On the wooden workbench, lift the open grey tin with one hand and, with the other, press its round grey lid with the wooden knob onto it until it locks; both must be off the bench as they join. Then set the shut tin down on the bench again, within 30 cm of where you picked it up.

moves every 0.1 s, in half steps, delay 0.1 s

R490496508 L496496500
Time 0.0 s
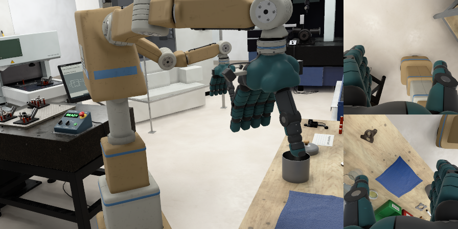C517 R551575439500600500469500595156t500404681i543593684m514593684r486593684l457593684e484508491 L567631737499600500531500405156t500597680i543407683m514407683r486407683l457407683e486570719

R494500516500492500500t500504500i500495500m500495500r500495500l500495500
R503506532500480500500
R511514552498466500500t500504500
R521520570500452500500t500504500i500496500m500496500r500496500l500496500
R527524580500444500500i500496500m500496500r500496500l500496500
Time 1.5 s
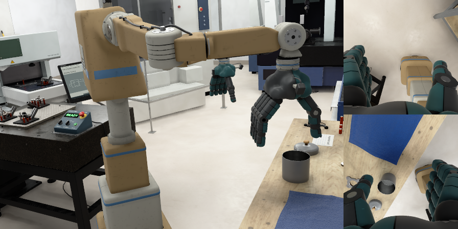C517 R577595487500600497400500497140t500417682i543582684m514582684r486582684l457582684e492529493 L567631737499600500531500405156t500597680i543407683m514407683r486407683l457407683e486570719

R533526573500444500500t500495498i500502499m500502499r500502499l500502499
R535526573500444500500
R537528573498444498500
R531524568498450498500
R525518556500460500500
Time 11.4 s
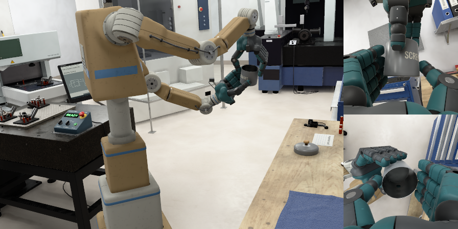C517 R594585687509596526595499470083t500442680i543551684m514551684r486551684l457551684e527553619 L589601691579445472480520404078t500556680i543452684m514452684r486452684l457452684e465595697

R511462466498502500500t500482500i500519500m500519500r500519500l500519500
R533478435496504502500t500481500i500519500m500519500r500519500l500519500
R547500411496506504500t500484501i500519500m500519500r500519500l500519500
R546516403496508504500t500483501i500519500m500519500r500519500l500519500
R542526403496510504500
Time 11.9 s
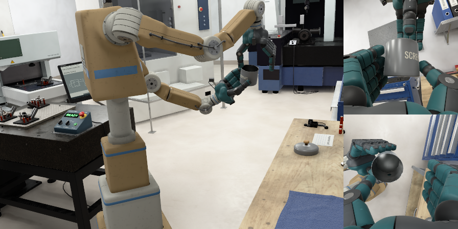C517 R601578674509597523595499467128t500421681i543575684m514575684r486575684l457575684e533549613 L589601691579445472480520404078t500556680i543452684m514452684r486452684l457452684e465595697

R538530403496510504500t500491499i500508499m500508499r500508499l500508499
R534532403494508502500t500495499
R530534404494508502500i500501500m500501500r500501500l500501500
R528534404494510502500
R526534404494510502500
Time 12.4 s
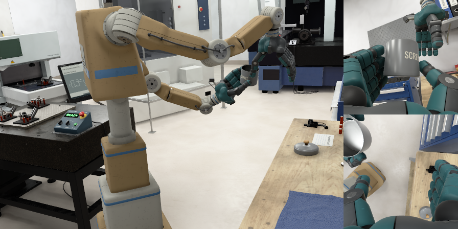C517 R612587648507598519592501460155t500409681i543589683m514589683r486589683l457589683e537551598 L589601691579446472480520404078t500556680i543452684m514452684r486452684l457452684e465595697

R522534404494508502500
R518534402494508502500
R516534402494510502500
R512534402494508502500
R508534402494508502500
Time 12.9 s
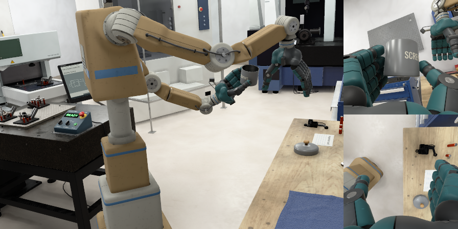C517 R619598621506599513588502452155t500408680i543589684m514589684r486589684l457589684e539554584 L589601691579446472480520404078t500556680i543452684m514452684r486452684l457452684e465595697

R504534400494508502500
R502536400494508500500
R500534402492508500500
R496534402492508502500
R494534402492508502500
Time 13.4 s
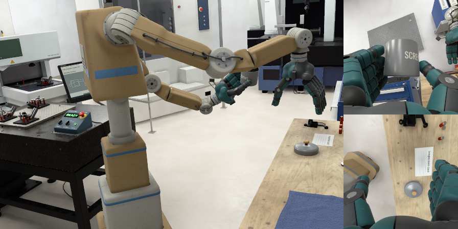C517 R622609594504600508584501446155t500408680i543589684m514589684r486589684l457589684e538556570 L589601691579446472480520404078t500556680i543452684m514452684r486452684l457452684e465595697

R490538402492508502500
R488540404492508500500
R487538416494506500500
R487536436496504500500
R489530460496504500500
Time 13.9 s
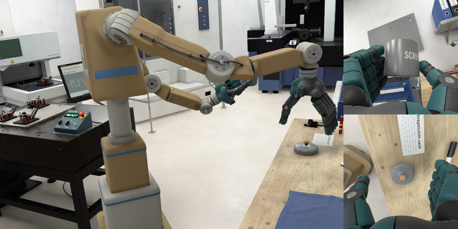C517 R621621567502600502580500440155t500408680i543589684m514589684r486589684l457589684e536558559 L589601691579446472480520404078t500556680i543452684m514452684r486452684l457452684e465595697

R490526478
R492516490
hold
hold
R492496502
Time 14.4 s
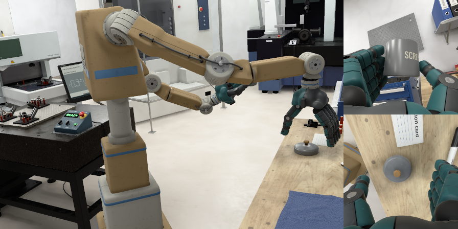C517 R620628561501600500579499439155t500408680i543589684m514589684r486589684l457589684e535559557 L589601691579446472480520404078t500556680i543452684m514452684r486452684l457452684e465595697

R490506508t500506500i500494500m500494500r500494500l500494500
R488518514498502498500t500512500i500489500m500489500r500489500l500489500
R488538512i500489500m500489500r500489500l500489500
R490554508t500511500i500489500m500489500r500489500l500489500
R492546502t500510500i500489500m500489500r500489500l500489500
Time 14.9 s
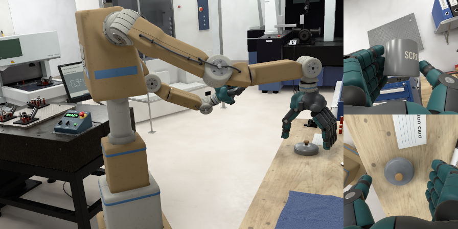C517 R620631562502600499579498439142t500414681i543582684m514582684r486582684l457582684e534561558 L589601691579446472480520404078t500556680i543452684m514452684r486452684l457452684e465595697

R494526502t500511500i500489500m500489500r500489500l500489500
R494508502t500510500i500489500m500489500r500489500l500489500
Rt500510500i500489500m500489500r500489500l500489500
Rt500511500i500489500m500489500r500489500l500489500
Rt500511500i500489500m500489500r500489500l500489500
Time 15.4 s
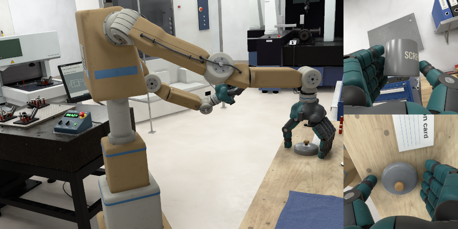C517 R620641563502600499579498439111t500428681i543565684m514565684r486565684l457565684e535560562 L589601691579446472480520404078t500556680i543452684m514452684r486452684l457452684e465595697

Rt500511500i500489500m500489500r500489500l500489500
Rt500511500i500490500m500490500r500490500l500490500
Rt500512500i500496500m500496500r500496500l500496500
Rt500512500i500496500m500496500r500496500l500496500
Rt500504500i500498499m500498499r500498499l500498499
